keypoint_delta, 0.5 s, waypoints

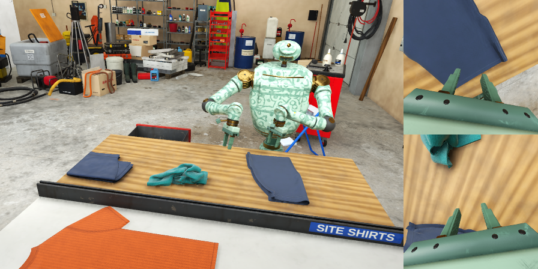R 171 735 1525, -17 96 -20, -41 12 91, 47. L 452 744 1598, -13 99 2, -62 -10 77, 47. Base. Camera 1697, 1 40 92, 100 -3 0

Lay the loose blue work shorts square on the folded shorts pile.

R578512472476503507499499535 L550509443503499517473498480 B500500500
